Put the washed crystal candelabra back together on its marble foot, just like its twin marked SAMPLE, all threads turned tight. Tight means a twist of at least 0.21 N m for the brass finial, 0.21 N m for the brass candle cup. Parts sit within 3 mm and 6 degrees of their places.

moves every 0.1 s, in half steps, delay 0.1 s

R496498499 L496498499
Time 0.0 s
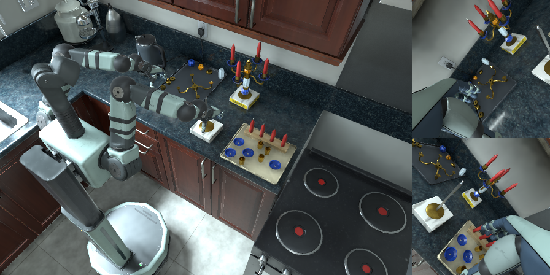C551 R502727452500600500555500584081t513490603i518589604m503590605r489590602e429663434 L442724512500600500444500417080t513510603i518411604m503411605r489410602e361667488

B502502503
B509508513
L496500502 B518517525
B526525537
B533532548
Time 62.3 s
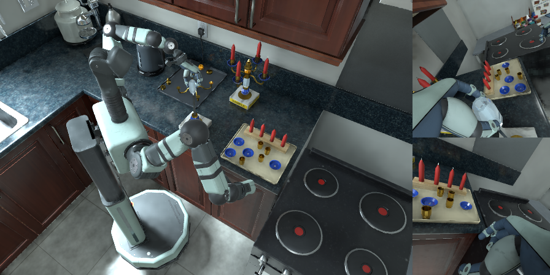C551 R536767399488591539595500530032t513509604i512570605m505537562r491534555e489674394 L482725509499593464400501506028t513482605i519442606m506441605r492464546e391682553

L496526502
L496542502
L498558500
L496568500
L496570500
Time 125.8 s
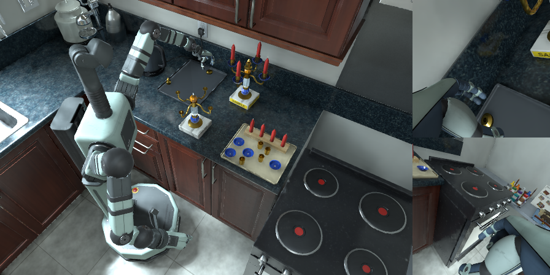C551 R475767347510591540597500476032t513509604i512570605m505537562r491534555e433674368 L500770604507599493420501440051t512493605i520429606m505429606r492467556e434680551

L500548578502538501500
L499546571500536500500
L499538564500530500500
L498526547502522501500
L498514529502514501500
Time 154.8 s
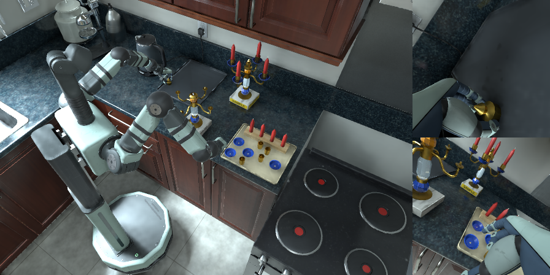C551 R506759444481596522565495576058t513492603i513587604m505537562r491534555e459670423 L439796599500600500432500427016t513481605i512441606m505464562r492466555e397702534

R479468560493466486500 Lt500498499i501505499
R479468560493466486500 Lt500494498i501510498m500500498r500500498
R481468562493466486500 Lt500493498i501511498m500500497
R482468560493466486500 Li501508499r500500497
R480470559493466486500 L498490499t501494499i501505499m500500497
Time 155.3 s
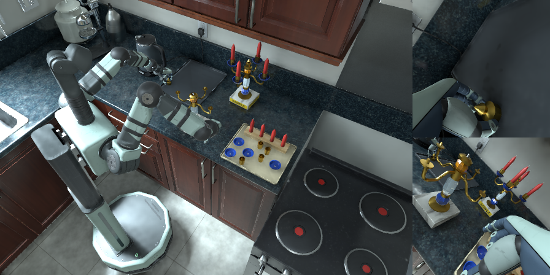C551 R502751460489599510538495593061t513489603i513589604m505537562r491534555e450668432 L439796599500600500432500427015t513480604i513443605m505463560r492466554e397702534

R478470558492466487500 L499478497t501495499i501504499r500500498
R481472554492468487500e481506533 L502464489500502500500i500504499m500500497r500500498
R483474547493472488500 L507452478500504500500
R486482532496480492500 L517442456500508500500i500505499r500499498e509462461
R492488519499488494500e499500502 L530434433500512500500t500494499i500507499m500500499
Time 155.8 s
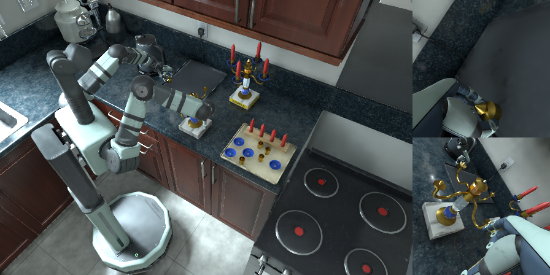C551 R497745474499600500510500600061t513489603i513589604m505537562r491534555e443668440 L440789596500600500430500428015t513480604i513442605m506463557r492466551e396697531

R496494507501494498500e503500495 L536432421500514500500t500492499i501508499m500499498
R499496497 L537434419500514500500t500491498i501509498r500499498
R499498497500500500500 L535436422500514500500t501490498i502510497m500499498e491454453
L536436425500512500500t501489498i502511497e477450463
L536436425500512500500e473452465
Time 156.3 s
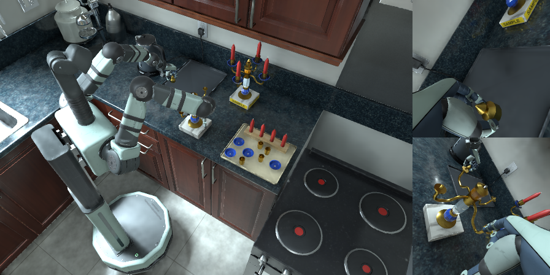C551 R497744476500600500506500600061t513489603i513589604m505537562r491534555e443668440 L450772576500600501422500438015t513480604i513443605m506462554r492464548e397684516

L534436424500514500500m500500499r500500499e473458468
L535434422500514500500e470462473
L535436422498514499500e473468472
L535436422497514501500e481474468
L534436424499514502500e480478472
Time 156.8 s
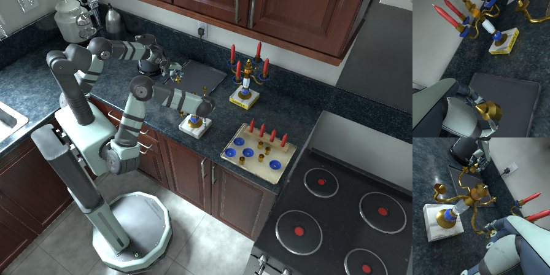C551 R497744476500600500506500600061t513489603i513589604m505537562r491534555e443668440 L459755556500600500415500448015t513480604i513443605m506462553r492464547e389672506

L535436422500514500500e481480475
L535436422500512500500e481482482
L536438421500512500500e488488482
L537444419498514499500e492492487
L537454416498514499500e497498491
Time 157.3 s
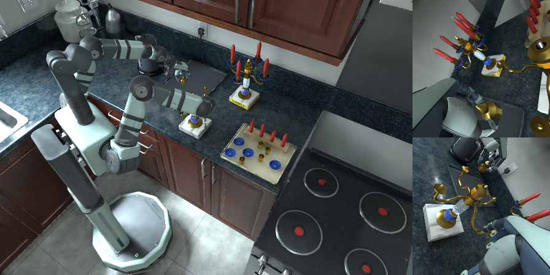C551 R497744476500600500506500600061t513489603i513589604m505537562r491534555e443668440 L469739535500600501409500459015t513480604i513443605m506462553r492464547e384666499

L538458415500514500500e503500492
L536466418500512500500e509504494
L532472427500510500500e513506499
L523480448498508499500e512508501
L513486470498506499500e509506501
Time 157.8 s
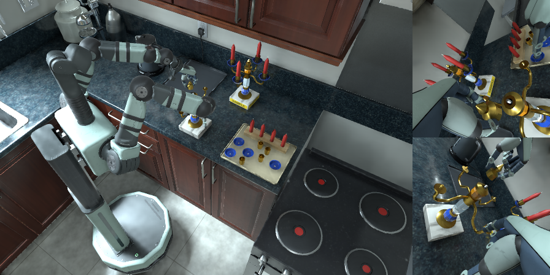C551 R497744476500600500506500600061t513489603i513589604m505537562r491534555e443668440 L479730515500600501405500469015t513480604i513443605m506462553r492464547e384666496

L502492487e506506502
Le505504503
R496498499 L496498499
hold
hold
L497498501
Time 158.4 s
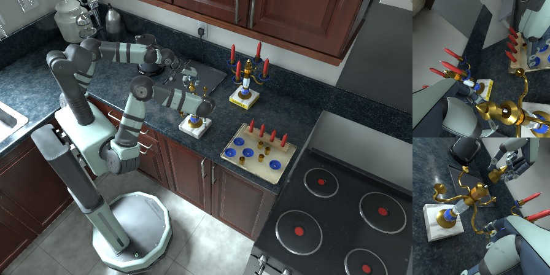C551 R497744476500600500506500600061t513489603i513589604m505537562r491534555e443668440 L480729512500600500404500471015t513480604i513443605m506462553r492464547e385667496

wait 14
L498500499
L499504497
L499506497497500501500t502489497
L499506497496500502500
L499506497496500502500
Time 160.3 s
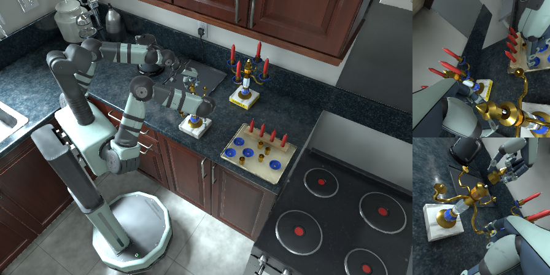C551 R497744476500600500506500600061t513489603i513589604m505537562r491534555e443668440 L481730512500600499404499471015t513480604i513443605m506462553r492464547e386667496

L499506494496500502500
L499506494494500501500
L499506497494500501500
L498508499
L498508499
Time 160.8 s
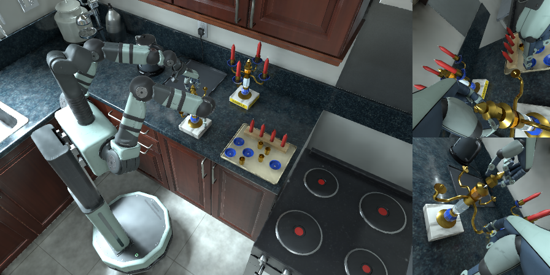C551 R497744476500600500506500600061t513489603i513589604m505537562r491534555e443668440 L482732511498600495404496471015t514480604i513443605m506462553r492464547e387669498

L497506498
L496506499
L496506499
L496508499
L496508499
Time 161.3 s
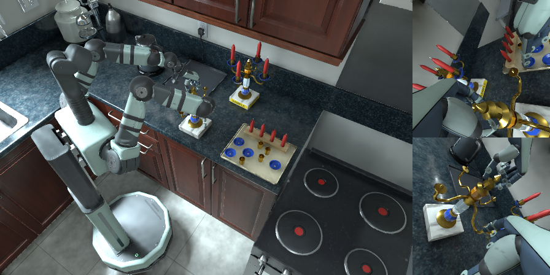C551 R497744476500600500506500600061t513489603i513589604m505537562r491534555e443668440 L482734510498600495404496471015t514480604i513443605m506462553r492464547e388669498

L496508499
L496506499
hold
L498498499
hold
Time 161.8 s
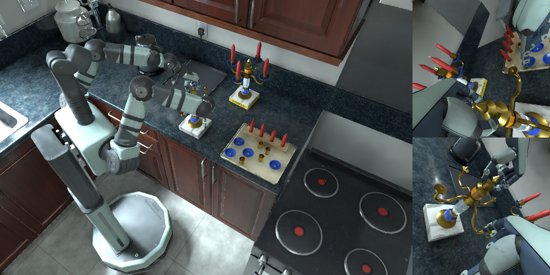C551 R497744476500600500506500600061t513489603i513589604m505537562r491534555e443668440 L482736511498600495404497471014t514479604i513443605m506462553r492464547e388669499

hold
L497498498t499490498
hold
hold
hold
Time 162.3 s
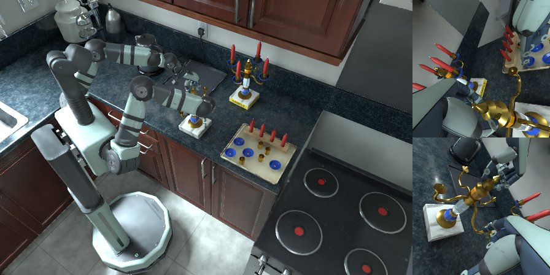C551 R497744476500600500506500600061t513489603i513589604m505537562r491534555e443668440 L482735511498600495404496471014t513480604i513443605m506462553r492464547e388669498

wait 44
Lt501490498
R497500501
R497506501
R498514503
R500522507
R502526508
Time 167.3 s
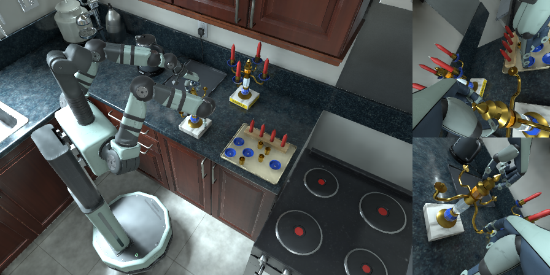C551 R497745477500600500506500600061t513489603i513589604m505537562r491534555e443668441 L482735510498600495404496471014t513480604i513443605m506462553r492464547e388669498

R502524508
R500516507
R499506504
R499498502
hold
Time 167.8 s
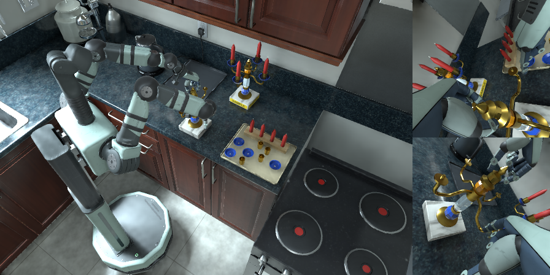C551 R498750479500600500506500600061t513489603i513589604m505537562r491534555e446671443 L482735510498600495404496471014t513480604i513443605m506462553r492464547e388669498

R497498501
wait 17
Lt501492499i501509498
Lt500497499i500503499
Lt500501500i500499500
hold
Lt500501500
Li500499500
Lt500503500i500498500
Lt500504500i500496500
Lt500503500m500500501r500500501
Li500497500m500501504r500501504
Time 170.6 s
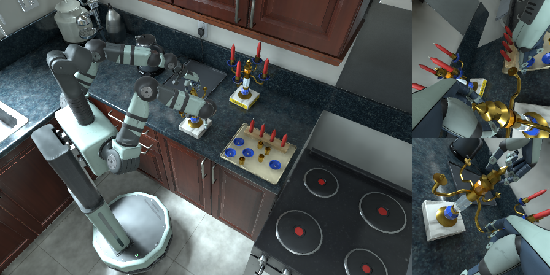C551 R498750479500600500506500600061t513489603i513589604m505537562r491534555e446671443 L482735510498600495404496471020t513484604i512439605m506462553r492464547e388669498

Lm500500505r500502505
Lm500500505r500502506
Lm500500505
Lr500500503
L497500498m500501503
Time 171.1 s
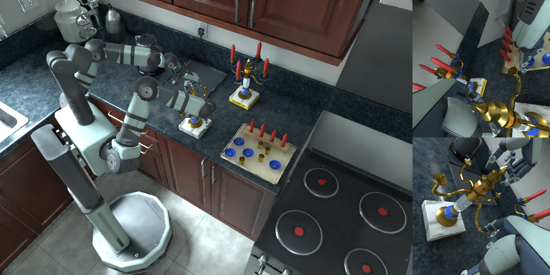C551 R498750479500600500506500600061t513489603i513589604m505537562r491534555e446671443 L482735510498600495404496471023t513485604i512436605m506463559r492466554e388669498

L498500496
L501500496r500500501
L499500497
hold
hold
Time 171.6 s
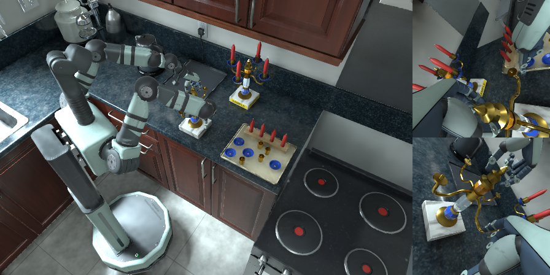C551 R498750479500600500506500600061t513489603i513589604m505537562r491534555e446671443 L482736510498600495404496471022t513485604i512436605m506464562r492466556e389669498

hold
Lm499499501
Li500501500
Lt500496500i500504500
Lt500495500i500505500
Li500505500
Lt500499500i500505500
Lt500501500i500505500
Li500505500
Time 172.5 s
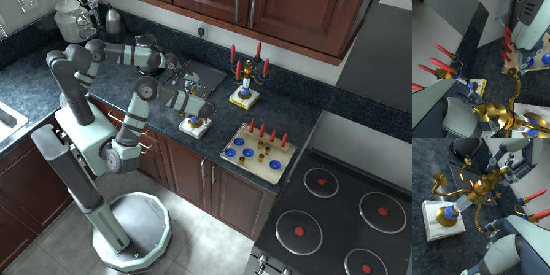C551 R498750479500600500506500600061t513489603i513589604m505537562r491534555e446671443 L482736510498600495404496471017t513482604i513442605m505463562r492466556e389669498

Lt500496499i500503499m501500500
Lt501492499i501507498m501500497r500500498
Lt501494499i501505498
Lt500494499i501506499r500500497
Lm500500497
Lr500500498
Lt500495500i500505499m500500497r500500498
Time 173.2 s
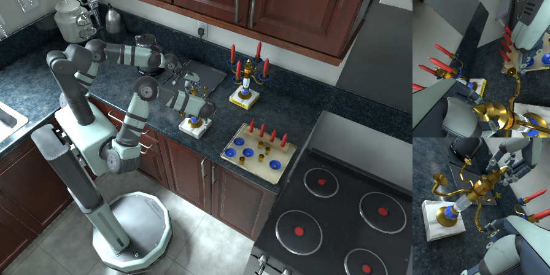C551 R498750479500600500506500600061t513489603i513589604m505537562r491534555e446671443 L482736510497600495404496471016t513481604i513443605m506463558r492466552e389669498

Lt500496500i500504499
Lr500499499
hold
Lt501496499m500500501
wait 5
Lt501493499i501507499m500500501r500500501
Lt500502500i500497500m500500502r500500502
Lt500505500i500495500m500500502
Lm500500502r500500502
Lt501503500i499497500m500500502r500500502
Lt502501500i499499500m500500502
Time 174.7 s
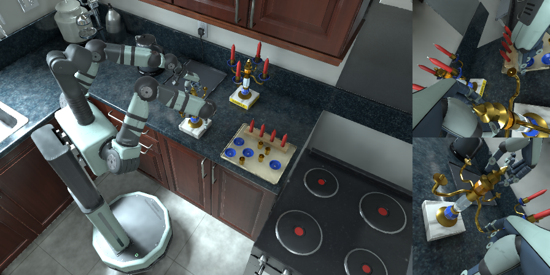C551 R498750479500600500506500600061t513489603i513589604m505537562r491534555e446671443 L482736510498600495404496471021t513485604i513439605m506463559r492465553e389669498

Lm500500502r500500502
Lt501497500i500504500
Lt500491499i501509499m500499502
Lt500487498i502513498
Lt498489498i502511498
Lt497490498r500500501
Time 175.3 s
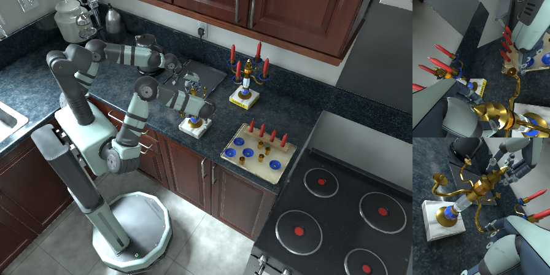C551 R498750479500600500506500600061t513489603i513589604m505537562r491534555e446671443 L482736510498600495404496471015t514481604i513443605m506462561r492465555e389669498

Lt496490498i502510497
Lt496490498i504510497m500500501
Lt495489498i505511497
Lt495488498i505511497
Lt495487498i503512497
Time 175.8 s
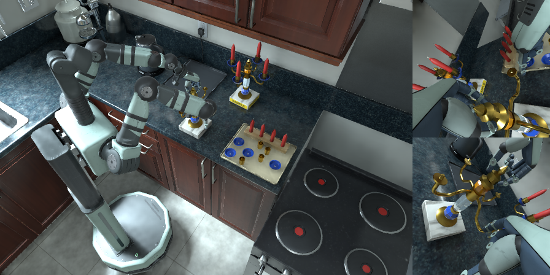C551 R498750479500600500506500600061t513489603i513589604m505537562r491534555e446671443 L482736510497600494404496471014t507480604i519445605m506462562r492465556e389669498

Lt497486499i502512498
Lt498486499i500512497
Lt495497500i503502500
Lt495500500i504499500
Lt495502500i504498500
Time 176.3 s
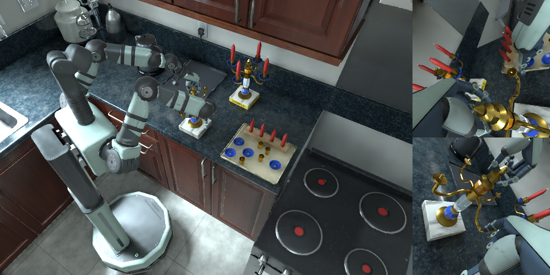C551 R498750479500600500506500600061t513489603i513589604m505537562r491534555e446671443 L482736510497600495404496471009t499477604i525447606m506462563r492465556e389669498

Lt499504500i501496500m500500501
Lt506507500i494493500
Lt514507500i488493500
Lt516506500i485495500
Lt511501499i490500499
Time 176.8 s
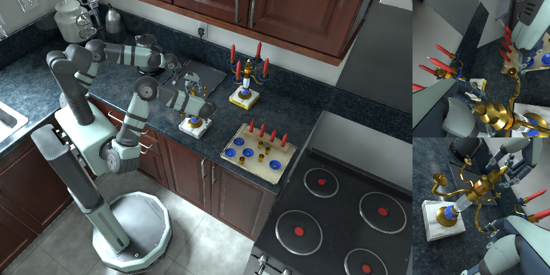C551 R498750479500600500506500600061t513489603i513589604m505537562r491534555e446671443 L482736510498600495404496471020t506484605i519439606m506462563r492465556e389669498

Lt506495499i496506499
Lt502489498i501511498
Lt501488498i502512498
Lt498490498
Lt497490498
Lt496490498i503510498
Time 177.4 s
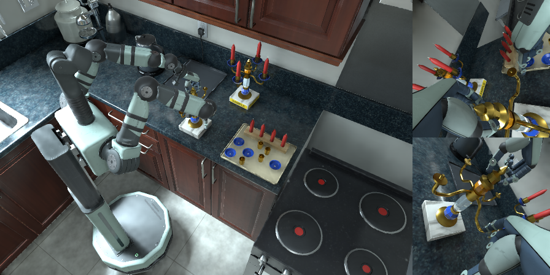C551 R498750479500600500506500600061t513489603i513589604m505537562r491534555e446671443 L482736510497600495404496471015t514481604i513444605m506462563r492465556e389669498

Lt495489498i504510497
Lt495488498i505511497
Lt495487498i504512497
Lt496486499i503512498
Lt498486499i502512498
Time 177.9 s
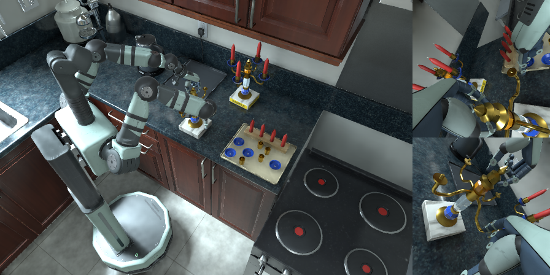C551 R498750479500600500506500600061t513489603i513589604m505537562r491534555e446671443 L482736510497600494404496471014t506480604i520445605m506462563r492465556e389669498

Lt500487499i500512497
Lt496499500i504500500
Lt494503500i504497500
Lt497504500i503496500
Lt503506500i497494500
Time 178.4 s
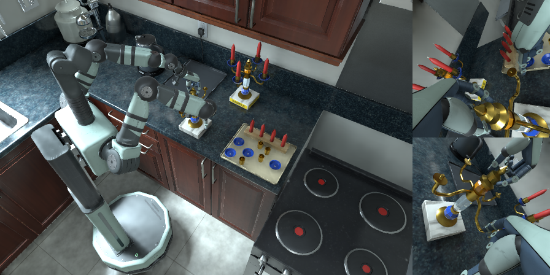C551 R498750479500600500506500600061t513489603i513589604m505537562r491534555e446671443 L482736510497600495404496471010t497477605i527447606m506462563r492465556e389669498

Lt511507500i489493500
Lt516507500i485494500
Lt514503499i488498499
Lt508497499i494503499
Lt503491499i499509499
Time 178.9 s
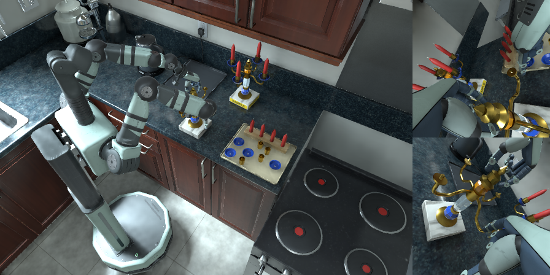C551 R498750479500600500506500600061t513489603i513589604m505537562r491534555e446671443 L482736510497600495404496471022t512485605i514439606m506462564r492465556e389669498

Lt500488498i501512498
Lt498489498i502511498
Lt497490498
Lt496490498i502510498
Lt495489498i503510497
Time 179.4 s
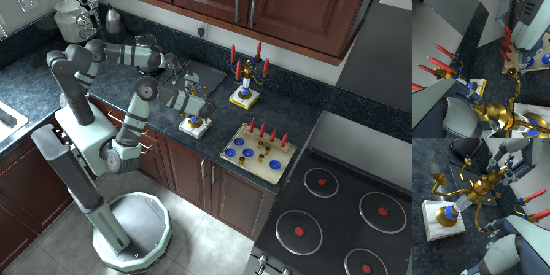C551 R498750479500600500506500600061t513489603i513589604m505537562r491534555e446671443 L482736510497600494404496471016t513481604i513444605m506462564r492465556e389669498

Lt495488498i505510497
Lt495487498i505511497
Lt496486498i504512497
Lt497486498i502512497
Lt498486498i500512497
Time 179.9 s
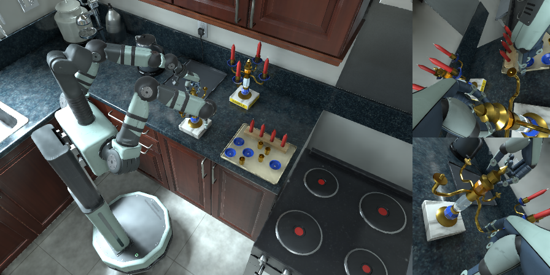C551 R498750479500600500506500600061t513489603i513589604m505537562r491534555e446671443 L482736510497600494404496471013t505479604i521446605m506462564r492465556e389669498

Lt495498500i503502500
Lt494501500i504498500
Lt495502500i504497500
Lt501504500i500495500
Lt508507500i492493500
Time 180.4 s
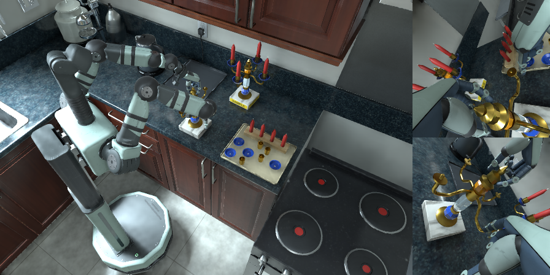C551 R498750479500600500506500600061t513489603i513589604m505537562r491534555e446671443 L482736510497600495404496471012t496478604i528446605m506462564r492465556e389669498

Lt515507500i486493500
Lt515506500i486496500
Lt510500500i491501500
Lt504493499i497507499
Lt502488498i501512498
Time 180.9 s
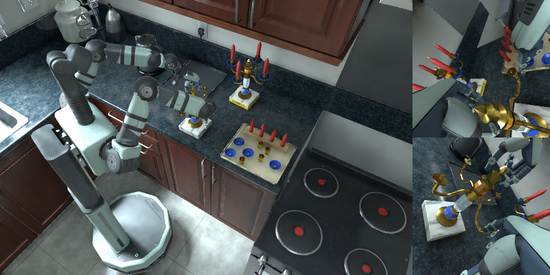C551 R498750479500600500506500600061t513489603i513589604m505537562r491534555e446671443 L482736510498600495404496471022t513485605i513439606m506462564r492465556e389669498

Lt498488498i502512498
hold
Lt497490498i502510498
Lt496490498i503510497
Lt495489498i504510497
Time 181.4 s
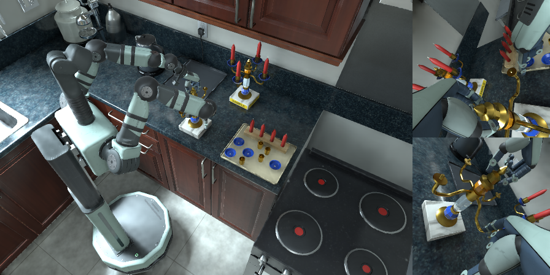C551 R498750479500600500506500600061t513489603i513589604m505537562r491534555e446671443 L482736510497600495404496471015t512481604i513444605m506462564r492465556e389669498

Lt495488498i505511497
Lt495486498i505511497
Li504512497
Lt498486499i501512497
Lt495497500i503503500
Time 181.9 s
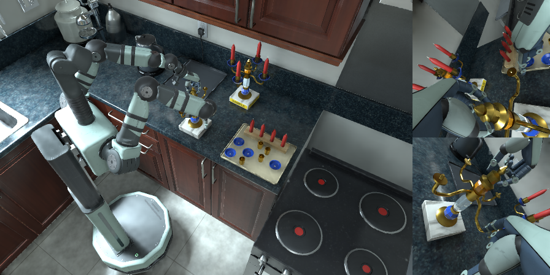C551 R498750479500600500506500600061t513489603i513589604m505537562r491534555e446671443 L482736510497600495404496471011t503478604i523446605m506462564r492465556e389669498

Lt495500500i503500500
Lt495502500i504498500
Lt499504500i502496500
Lt505506500i496494500
Lt512507500i488493500
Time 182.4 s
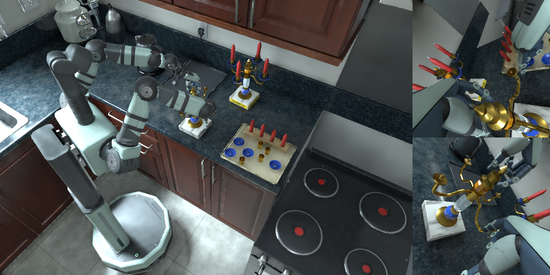C551 R498750479500600500506500600061t513489603i513589604m505537562r491534555e446671443 L482736510497600495404496471012t496479605i528446605m506462564r492465556e389669498

Lt516506500i485494500
Lt512502500i489498500
Lt507496499i495505499
Lt502490498i499511498
Lt501488498i502513498
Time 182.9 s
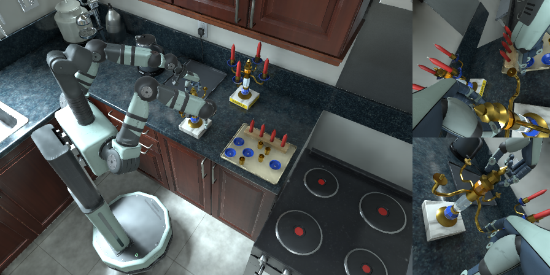C551 R498750479500600500506500600061t513489603i513589604m505537562r491534555e446671443 L482736510498600495404496471020t514484605i512440605m506462564r492465556e389669498

Lt498490498
Lt497490498i502510498
Lt496490498i502510497
Lt496489498i504510497
Lt495488498i505511497
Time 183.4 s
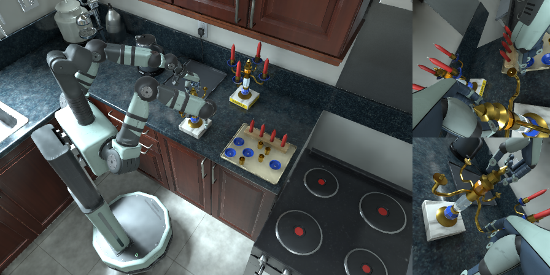C551 R498750479500600500506500600061t513489603i513589604m505537562r491534555e446671443 L482736510497600494404496471015t511481604i514444605m506462564r492465556e389669498

Lt495487498i505511497
Lt496486498i504512497
Lt497486499
Lt499487499i499512497
Lt496499500i503501500
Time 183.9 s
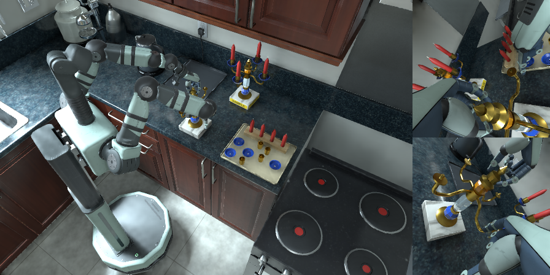C551 R498750479500600500506500600061t513489603i513589604m505537562r491534555e446671443 L482736510497600495404496471009t501477604i524447605m506462564r492465556e389670498

Lt495502500i505498500
Lt496503500i504497500
Lt501505500i498495500
L496500499t509507500i490493500
Lt515507500i485493500
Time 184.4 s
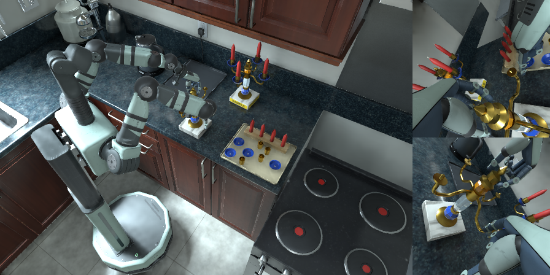C551 R498750479500600500506500600061t513489603i513589604m505537562r491534555e446671443 L482736510498600495404496471015t498480605i527444605m506462564r492465556e389669498

Lt515505500i487496500
Lt509499499i493502499
Lt504492499i498509499
Lt501488498i501513498
Lt498489498i502511498
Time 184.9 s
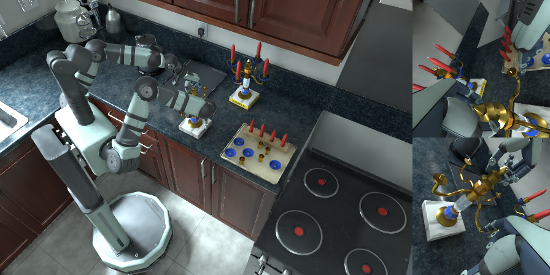C551 R498750479500600500506500600061t513489603i513589604m505537562r491534555e446671443 L482736510498600495404496471017t514482604i512443605m506462563r492465556e389669498

hold
Lt497490498
Lt496489498i503510497
Lt495489498i505511497
Lt495488498i505511497
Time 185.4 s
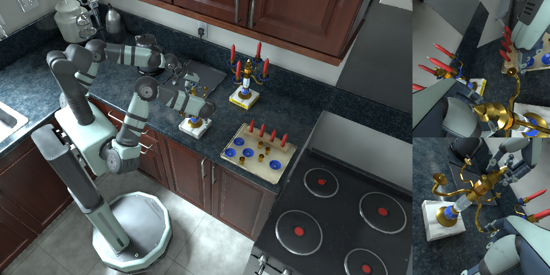C551 R498750479500600500506500600061t513489603i513589604m505537562r491534555e446671443 L482736510497600495404496471015t510481604i515444605m506462563r492465556e389669498

Lt496487498i505512497
Lt497486499
Li501512497
Lt496498500i503502500
Lt496502500i504499500
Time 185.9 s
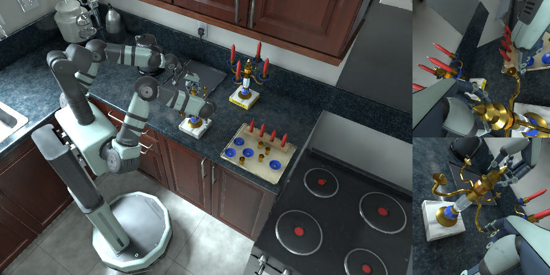C551 R498750479500600500506500600061t513489603i513589604m505537562r491534555e446671443 L482736510497600495404496471008t500475604i525448605m506462564r492465556e389669498

Lt495503500i504498500
Lt499505500i500496500
Lt506507500i494494500
Lt514507500i487493500
Lt516506500i486495500
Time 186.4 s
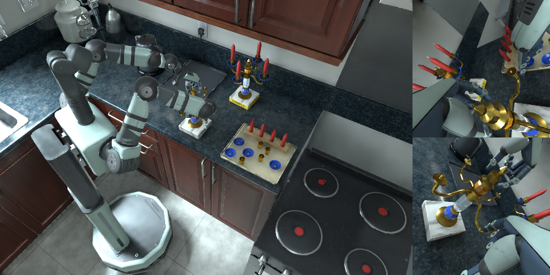C551 R498750479500600500506500600061t513489603i513589604m505537562r491534555e445671443 L482736510497600495404496471017t500482604i524442605m506462564r492465556e389669498

Lt511501500i490500500
Lt506495499i496506499
Lt502489498i500511498
Lt501487498i502512498
Lt498490498
